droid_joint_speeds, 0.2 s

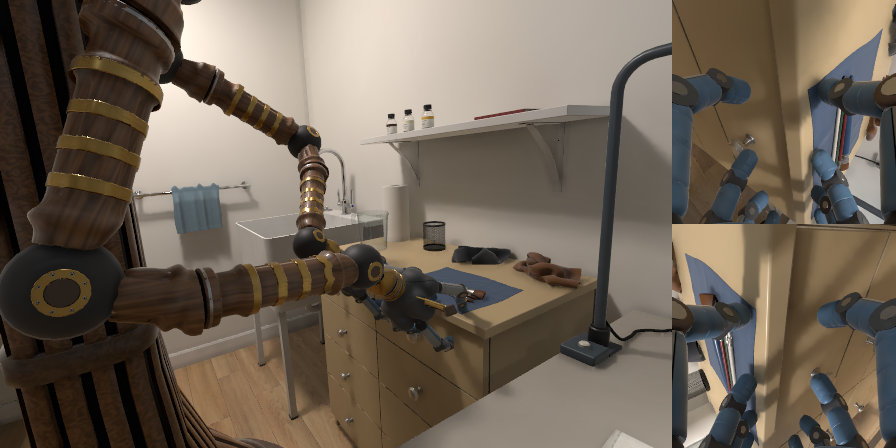R joints -22 -30 18 114 10 -34 -137, 540 -265 131, 78 9 -62, -52 65 -56, 90, tips 0 -55 179, 55 0 179, 0 55 179, -55 0 179. L joints 2 63 -136 99 2 -84 -5, 543 -105 131, 78 -13 -62, 55 63 56, 90, tips 0 55 179, 54 0 179, 0 -54 179, -55 0 179. Torso joints 464. Base. Camera 0 -781 494, 48 86 -18, 86 -50 -7

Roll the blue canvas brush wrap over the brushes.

[-0.01, 0.04, 0.02, 0.01, 0.00, -0.05, 0.00, 0.54, 0.000, 0.000, 0.000, 0.000, 0.000, 0.000, 0.000, 0.000, 0.000, 0.000, 0.000, 0.000, 0.01, 0.02, 0.01, 0.02, 0.01, 0.00, -0.02, 0.54, 0.000, 0.000, 0.000, 0.000, 0.000, 0.000, 0.000, 0.000, 0.000, 0.000, 0.000, 0.000, 0.000, 0.000, 0.000, 0.00]
